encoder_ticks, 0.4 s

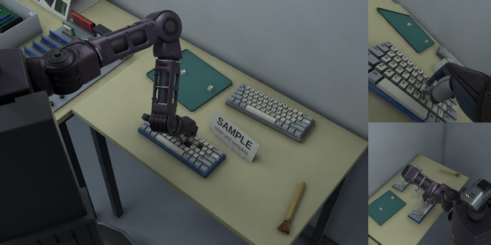R joints 89 68 147 124 -31 -80 -156, 62 -469 54, 0 1 -100, 48 -88 0, 4, tips 13 27 104, 14 50 105, 5 37 55, -8 35 49, -18 34 44. Torso joints 741. Base. Camera -845 -168 1260, 61 -21 -76, -35 -94 -2
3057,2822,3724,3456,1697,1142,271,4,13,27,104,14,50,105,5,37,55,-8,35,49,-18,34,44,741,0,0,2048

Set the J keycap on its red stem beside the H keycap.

3080,2831,3714,3452,1698,1157,265,0,14,35,102,15,43,103,5,37,54,-8,35,49,-18,34,44,740,0,0,2048
